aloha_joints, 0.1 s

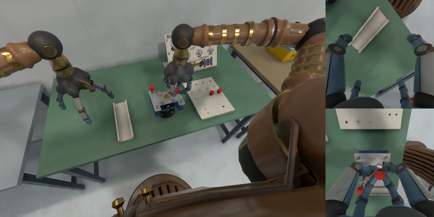R joints 63 93 -93 130 90 -86 -65, 527 -264 223, 0 -1 -100, -66 75 -1, 23, tips 0 -21 177, 21 0 177, 1 22 177, -21 -1 177. L joints 48 89 -88 118 -90 92 -113, 593 167 244, 0 0 -100, -100 6 0, 195, tips 0 110 179, 110 0 179, 0 -110 179, -109 0 179. Torso joints 358. Camera 103 -26 770, 52 -20 -83, -35 -94 0
[0.831, 1.558, -1.529, 2.064, -1.566, 1.612, -1.964, 1.00, 0.000, 0.110, 0.179, 0.110, 0.000, 0.179, 0.000, -0.110, 0.179, -0.109, 0.000, 0.179, 1.106, 1.628, -1.622, 2.267, 1.570, -1.499, -1.136, 0.12, 0.000, -0.021, 0.177, 0.021, 0.000, 0.177, 0.001, 0.022, 0.177, -0.021, -0.001, 0.177, 0.358]

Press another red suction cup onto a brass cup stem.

[0.832, 1.560, -1.527, 2.065, -1.564, 1.612, -1.964, 1.00, 0.000, 0.109, 0.179, 0.109, 0.000, 0.179, 0.000, -0.110, 0.179, -0.109, 0.000, 0.180, 1.011, 1.648, -1.582, 2.283, 1.617, -1.511, -1.027, 0.04, 0.000, 0.003, 0.162, -0.013, 0.000, 0.154, 0.000, -0.013, 0.153, 0.012, 0.001, 0.154, 0.357]
